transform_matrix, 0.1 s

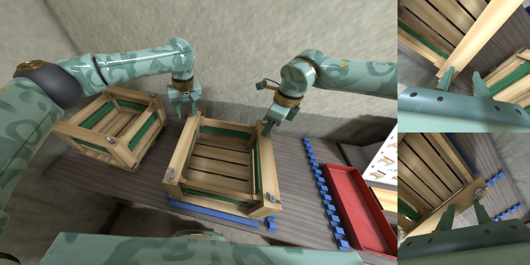R 465 -228 1023, 1 0 -100, 81 -59 0, 44. L 525 74 1026, 0 0 -100, -28 96 0, 44. Base. Camera 138 3 1383, 64 3 -77, 5 -100 0
right matrix: 0.588 0.809 0.006 0.465 0.809 -0.588 0.002 -0.228 0.005 0.003 -1.000 1.023; gripper: 0.044
left matrix: -0.961 -0.277 -0.002 0.525 -0.277 0.961 0.000 0.074 0.002 0.000 -1.000 1.026; gripper: 0.044
base: 0.000 0.000 0.000

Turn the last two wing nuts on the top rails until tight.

right matrix: 0.462 0.887 0.005 0.470 0.887 -0.462 0.003 -0.213 0.005 0.003 -1.000 1.024
left matrix: -0.920 -0.392 -0.003 0.540 -0.392 0.920 -0.001 0.084 0.003 0.001 -1.000 1.026
